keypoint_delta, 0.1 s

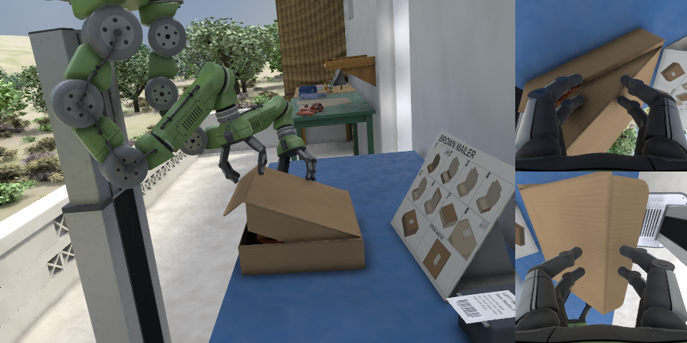R -62 308 1127, 20 98 2, -98 20 7, 54, tips 18 -35 146, 18 35 146, -18 35 146, -18 -35 146. L 89 418 1361, 16 87 -47, 85 -36 -37, 54, tips 19 35 146, 18 -35 147, -18 -35 146, -18 35 147. Base. Camera 544, -3 26 96, 99 12 0

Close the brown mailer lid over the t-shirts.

R495509534501501485492500491t500500500i500500500m500500500r500500500 L500501500496502502504498498t500500500i500500500m500501500r500496499 B500500500
